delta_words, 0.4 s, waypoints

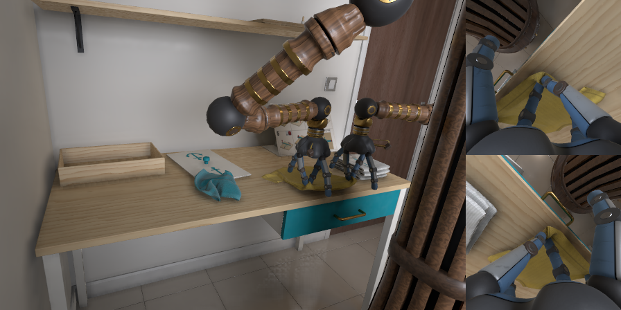R 529 439 1136, 0 100 0, -91 0 -42, 0, tips 0 -5 182, 116 0 177, 0 13 184, -115 0 177. L 322 438 1048, 0 100 0, -91 0 -42, 0, tips 0 8 182, 115 0 177, 0 -10 184, -116 0 177. Base. Camera 498, 2 32 95, 100 -7 0

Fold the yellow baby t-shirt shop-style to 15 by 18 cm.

R right 12 down 6 near 21 tipaway 0t500534478i500500500m500451462r500500500 L right 8 down 6 near 23 tipaway 0t500466477i500500500m500549463r500500500 B500500500
